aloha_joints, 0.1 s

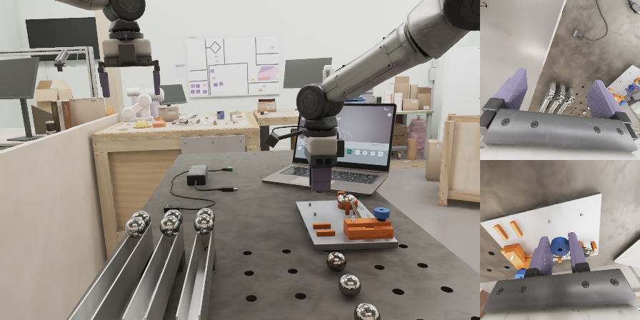R joints 21 53 -56 84 54 -62 -46, 403 -407 1034, 0 0 -100, 96 -28 0, 27. L joints 74 7 -97 73 77 -77 69, 542 -34 1242, 0 0 -100, 0 -100 0, 94. Torso joints 743. Base. Camera -298 -71 1262, 95 -22 -22, -23 -97 -4
[1.296, 0.123, -1.700, 1.282, 1.350, -1.341, 1.204, 1.00, 0.371, 0.919, -0.980, 1.466, 0.937, -1.084, -0.794, 0.29, 0.743, 0.000, 0.000, 0.000]

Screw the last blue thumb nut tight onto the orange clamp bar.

[1.297, 0.122, -1.700, 1.282, 1.350, -1.342, 1.204, 1.00, 0.390, 0.991, -1.097, 1.540, 0.951, -1.012, -1.166, 0.19, 0.743, 0.000, 0.000, 0.000]
